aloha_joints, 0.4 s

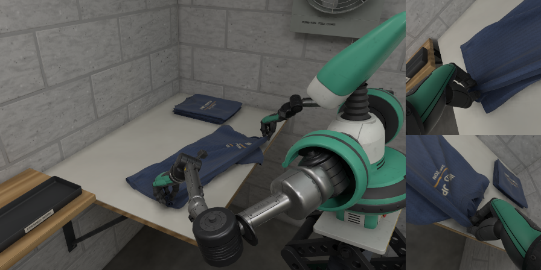R joints 6 82 -7 122 56 -52 37, 483 -336 847, 1 0 -100, 100 7 1, 0, tips 16 40 125, 22 52 126, 2 55 129, -13 47 121, -27 49 110. L joints 63 69 -64 114 47 -61 55, 540 265 835, 0 -4 -100, -100 -6 0, 0, tips 17 -40 124, 21 -55 126, 5 -53 125, -13 -47 122, -28 -49 109. Torso joints 209. Base. Camera -108 897 1563, 55 -69 -47, -78 -63 1
[1.096, 1.196, -1.118, 1.988, 0.813, -1.068, 0.956, 0.00, 0.017, -0.040, 0.124, 0.021, -0.055, 0.126, 0.005, -0.053, 0.125, -0.013, -0.047, 0.122, -0.028, -0.049, 0.109, 0.101, 1.439, -0.128, 2.126, 0.978, -0.914, 0.645, 0.00, 0.016, 0.040, 0.125, 0.022, 0.052, 0.126, 0.002, 0.055, 0.129, -0.013, 0.047, 0.121, -0.027, 0.049, 0.110, 0.209, 0.000, 0.000, 0.000]

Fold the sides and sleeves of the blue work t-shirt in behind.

[1.121, 1.239, -1.160, 2.056, 0.813, -1.063, 0.987, 0.00, 0.021, -0.078, 0.101, 0.019, -0.031, 0.114, 0.005, -0.042, 0.120, -0.013, -0.047, 0.122, -0.028, -0.049, 0.109, 0.173, 1.785, -0.353, 2.194, 1.064, -0.654, 0.821, 0.00, 0.021, 0.082, 0.100, 0.018, 0.025, 0.113, 0.006, 0.035, 0.118, -0.013, 0.047, 0.121, -0.027, 0.050, 0.110, 0.209, 0.000, 0.000, 0.000]
